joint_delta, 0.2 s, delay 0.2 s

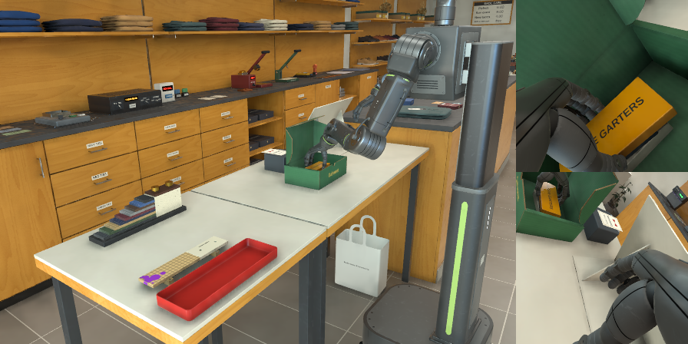R joints 30 72 -49 113 81 -42 -20, 451 -260 996, 3 3 -100, 64 76 4, 73, tips 13 -3 105, 18 82 105, 3 82 105, -11 82 102, -23 78 91. L joints 12 23 -43 100 -2 -65 48, 478 108 853, 3 0 -100, -100 2 -3, 51, tips 13 -10 104, 17 -75 107, 3 -73 105, -11 -73 102, -23 -70 93. Torso joints 860. Base. Camera -438 1532 1372, 63 -72 -31, -76 -65 -3

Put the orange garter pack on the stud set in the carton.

R540382492608289407747473t501526500i500486501m500491500r500497500l499502499 L499501500506501495500505t500502500i500496500m500497500r500496500l499497499 B500500500
